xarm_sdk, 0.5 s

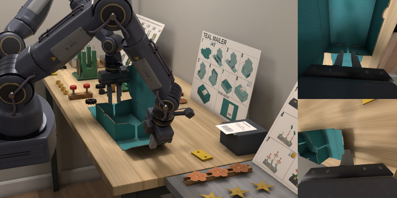R 460 -191 44, -2 49 -87, 5 -87 -49, 0. L 441 184 72, 0 0 -100, -100 -5 0, 24. Base. Camera 5 -1393 640, 33 89 -33, 94 -34 0
right.set_servo_cartesian([460.5, -190.8, 43.5, -150.5, -0.1, 3.0])
right.set_gripper_position(0)
left.set_servo_cartesian([441.2, 183.7, 71.6, -179.8, 0.2, -87.0])
left.set_gripper_position(187)
base.move(0.0, 0.0, 0.0)

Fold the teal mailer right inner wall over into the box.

right.set_servo_cartesian([458.8, -144.4, 58.5, -141.8, -0.1, 3.5])
right.set_gripper_position(1)
left.set_servo_cartesian([439.9, 184.1, 60.3, -180.2, -0.1, -86.9])
left.set_gripper_position(218)
